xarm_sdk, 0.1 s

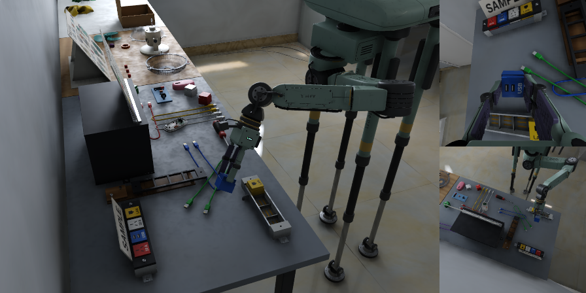R 728 143 897, 54 15 -83, -24 -91 -33, 40. Base. Camera 1228 904 1632, -43 -70 -57, -85 53 0
arm.set_servo_cartesian([728.0, 142.7, 896.8, -158.3, -27.1, -25.2])
arm.set_gripper_position(286)
base.move(0.0, 0.0, 0.0)

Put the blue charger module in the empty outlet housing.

arm.set_servo_cartesian([723.2, 148.1, 896.8, -158.1, -24.6, -28.3])
arm.set_gripper_position(246)
base.move(-0.2, -0.1, 0.0)
